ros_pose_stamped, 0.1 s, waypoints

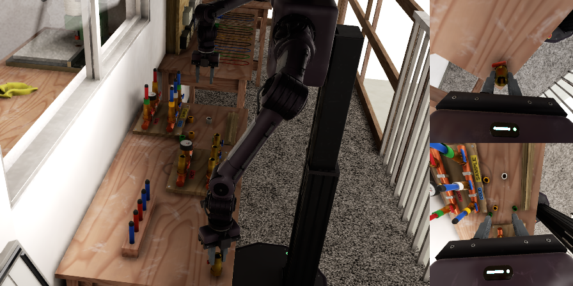R 380 -318 256, 0 0 -100, -100 -1 0, 46. L 229 526 66, 0 -1 -100, -86 -51 1, 25. Base. Camera 188 1592 1097, 6 -86 -51, -99 -10 6
right_pose: {position: {x: 0.3804, y: -0.3175, z: 0.2558}, orientation: {x: 0.709, y: -0.705, z: 0.001, w: 0.001}}
right_gripper: {position: 0.0462}
left_pose: {position: {x: 0.2287, y: 0.5260, z: 0.0658}, orientation: {x: 0.869, y: -0.496, z: 0.000, w: 0.004}}
left_gripper: {position: 0.0255}
base: {forward: 0.0000, left: 0.0000, turn_left: 0.000}

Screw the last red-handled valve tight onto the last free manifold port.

right_pose: {position: {x: 0.3797, y: -0.3184, z: 0.2559}, orientation: {x: 0.708, y: -0.706, z: -0.002, w: -0.002}}
left_pose: {position: {x: 0.2367, y: 0.5014, z: 0.1018}, orientation: {x: 0.927, y: -0.374, z: 0.003, w: 0.001}}
left_gripper: {position: 0.0000}
